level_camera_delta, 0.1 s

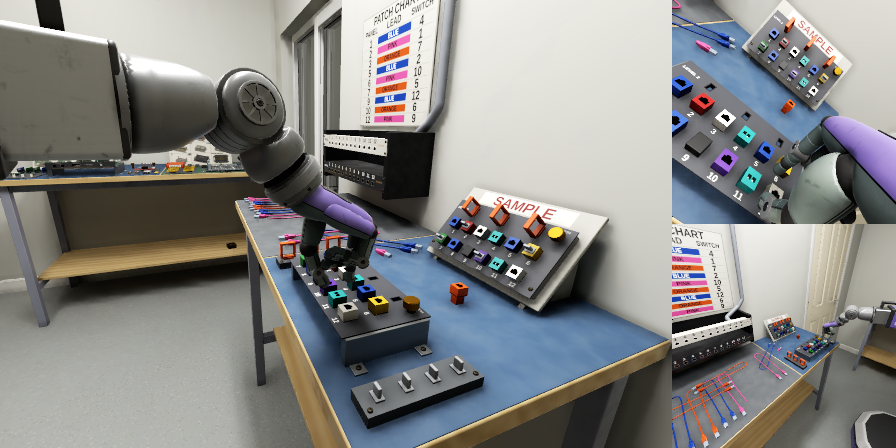R 7 190 378, 0 100 1, 93 0 38, 2, tips 21 29 122, 21 67 123, 5 27 88, -8 27 70, -18 29 63. Base. Camera 285, 0 29 96, 100 -2 0

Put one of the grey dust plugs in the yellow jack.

R534503453500500500501t500500500i500502500m500500498r500500499l501500501 B500500500
